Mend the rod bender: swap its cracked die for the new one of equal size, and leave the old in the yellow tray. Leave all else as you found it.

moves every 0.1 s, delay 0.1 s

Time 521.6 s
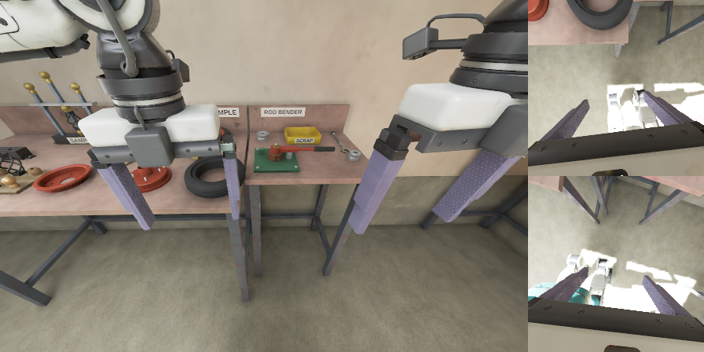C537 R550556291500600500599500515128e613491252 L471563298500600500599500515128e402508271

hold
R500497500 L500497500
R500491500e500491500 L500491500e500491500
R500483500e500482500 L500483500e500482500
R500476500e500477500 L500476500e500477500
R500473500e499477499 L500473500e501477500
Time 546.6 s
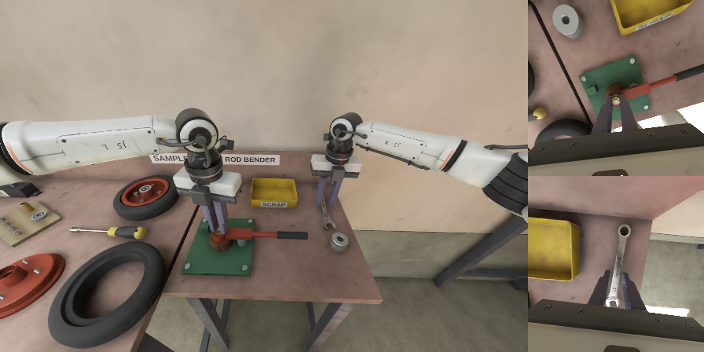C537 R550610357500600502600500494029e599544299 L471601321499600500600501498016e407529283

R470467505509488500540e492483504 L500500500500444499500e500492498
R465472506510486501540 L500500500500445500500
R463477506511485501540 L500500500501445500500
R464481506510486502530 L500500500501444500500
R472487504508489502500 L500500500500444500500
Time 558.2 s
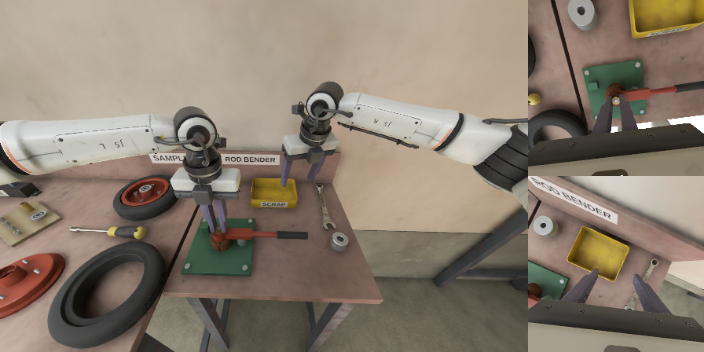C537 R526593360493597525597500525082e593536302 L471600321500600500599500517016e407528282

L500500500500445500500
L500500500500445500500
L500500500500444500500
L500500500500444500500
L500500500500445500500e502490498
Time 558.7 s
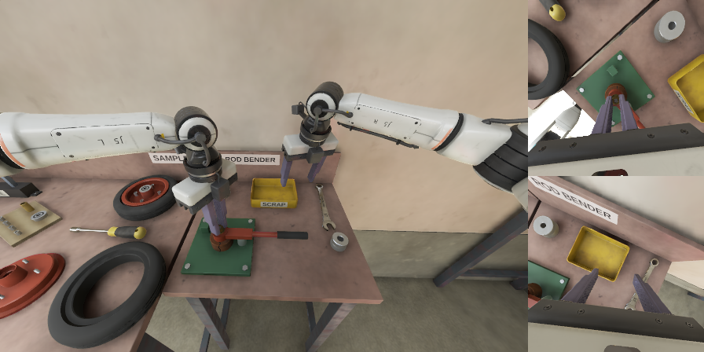C537 R526593360493597525597500525082e593537302 L471600321500600500535500594016e408525282

L500500500500445500500
L500500500500444500500
L500500501500444500500
L500500501500445500500
L500500501501445500500e503490498
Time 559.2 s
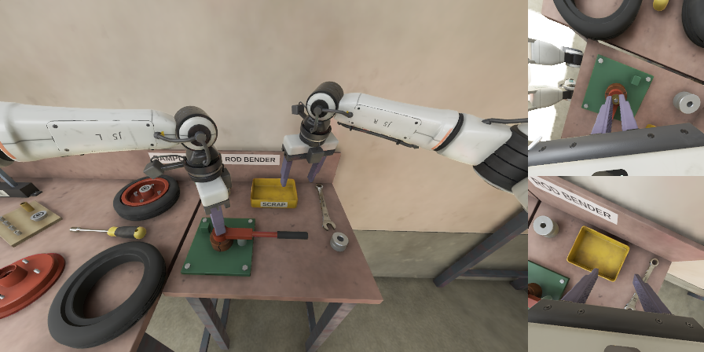C537 R526593360493597525597500525082e593537302 L471600321500600500436500577016e409521281

L500500501501445500500
L500500501500444500500
L500500501500444500500
L500500501501445500500e505487497
L499500501501445500500
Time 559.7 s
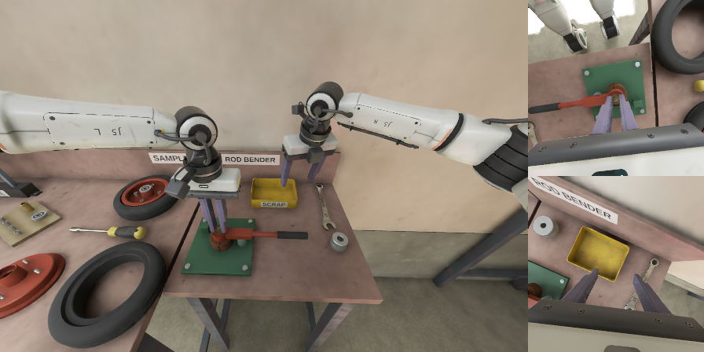C537 R526593360493597525597500525082e593537302 L471600321500600500401500484016e411515280

L499500501500444500500
L499500501500444501500
L499500501501445501500
L499500501501445500500e508486496
L499500501500447500500
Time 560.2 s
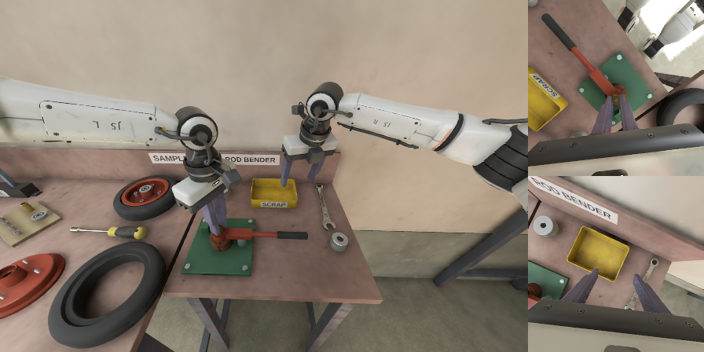C537 R526593360493597525597500525082e593537302 L471600321501600500474500403016e414509278

L499500501500456501500
L499500500500469501511
L499500500500483501500
hold
hold
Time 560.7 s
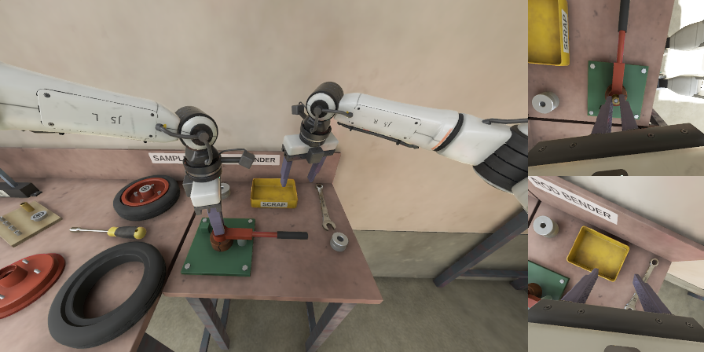C537 R526593360493597525597500525082e593537302 L471600321500600500523500403027e416506277

L500500500500505500500
L501500500500524500500
L500500500500544500500
L500500500500553500500
L500500500500555500500
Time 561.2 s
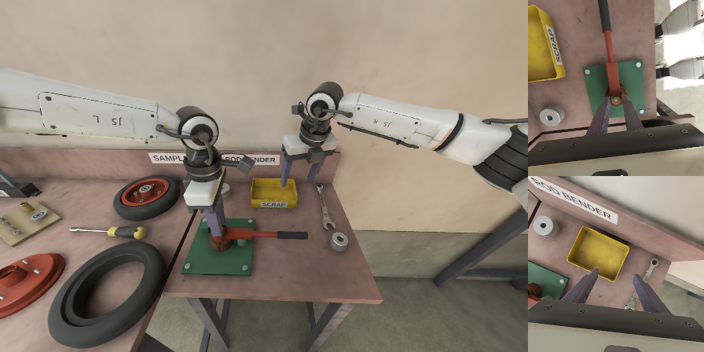C537 R526593360493597525597500525082e593537302 L471600321500600500479500402027e414510278

L500500500500556500500
L500500500500555500500e495509502
L500501500500555500500
L500500500500555500500
L500500500500555500500
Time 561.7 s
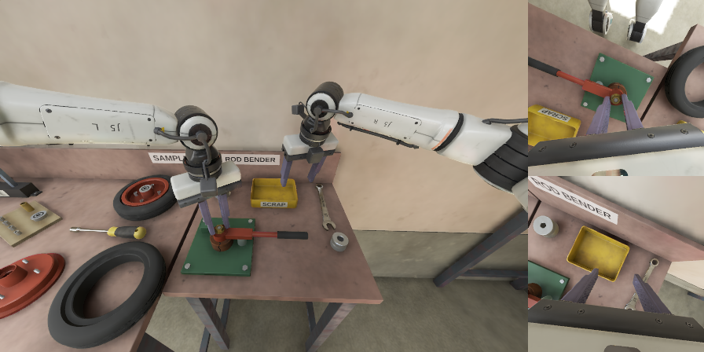C537 R526593360493597525597500525082e593536302 L471600321500600500405500469027e411516280

L500500500500556500500
L500500500500556500500
L500500500500555500500e498507502
L500500500500555500500
L500500499500555500500
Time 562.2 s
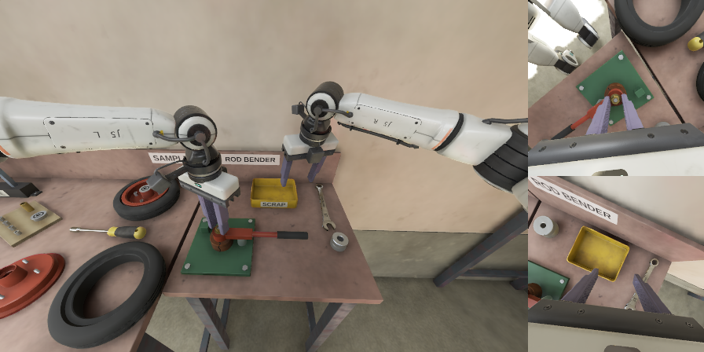C537 R526593360493597525597500525082e593537302 L471600321500600500425500567027e409521281

L500501500500555500500
L500500500500555500500
L500500501500556501500e500504501
L500500500500556501500
L500500500499555500500
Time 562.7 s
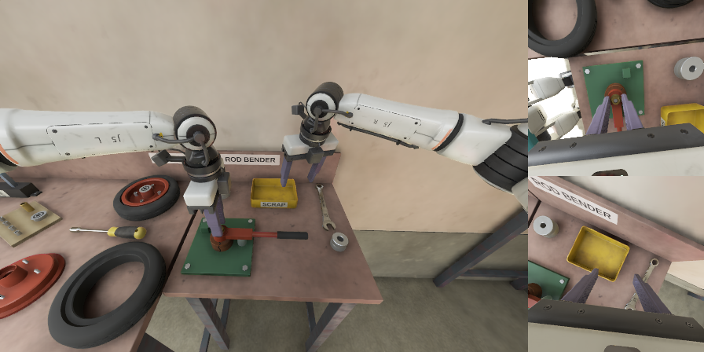C537 R526593360493597525597500525082e593537302 L471600321500600501520500598027e408525282

L500500500499555500500
L500500500500555500500
L500500500500555500500
L500500500500556500500e500503501
L500500500500554500500
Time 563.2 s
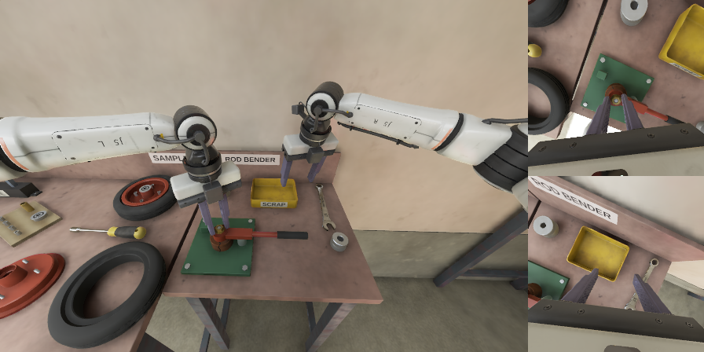C537 R526593360493597525597500525082e593537302 L471600321500600500598500522027e407529282

L500500500500545500500
L500501500500534501500
L500500500500519500500
L500500500500506500500
L500500500
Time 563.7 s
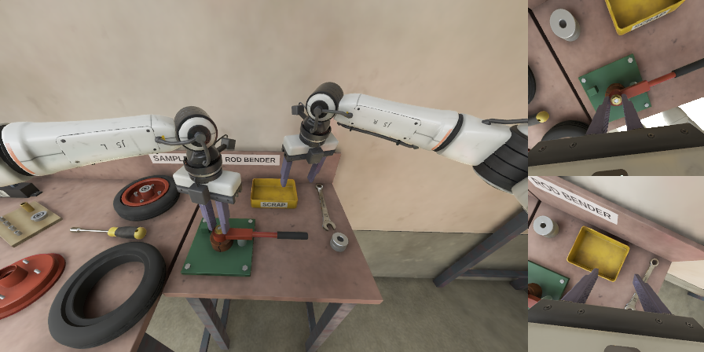C537 R526593360493597525597500525082e593537302 L471600321500600500596500470027e407531283

L500500500500499500473
L500500500
L500500500500500500500
hold
hold
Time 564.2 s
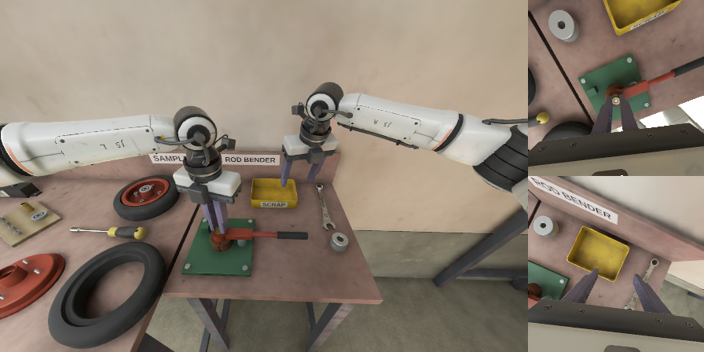C537 R526593360493597525597500525082e593537302 L471600321500600500596500471016e407531283

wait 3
L499500500500477500500
L499500500500454500500
L500500500500445501500e502492499
L500500500500444500500
L500500500500445500500
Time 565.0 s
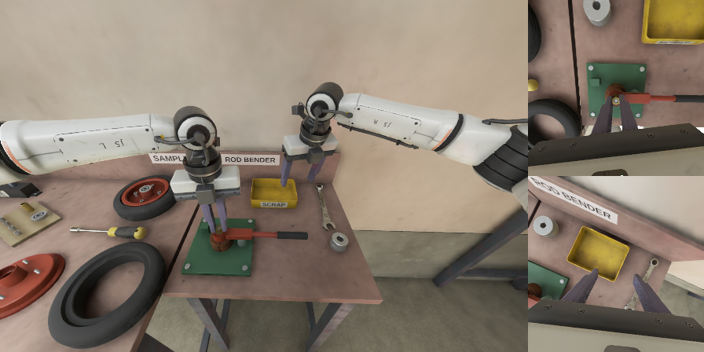C537 R526593360493597525597500525082e593537302 L471600321500600500590500544016e407528282

L500500500500445500500
L500500500500444500500e502492499
L500500500500444500500
L500500500500445500500
L500500500500445500500
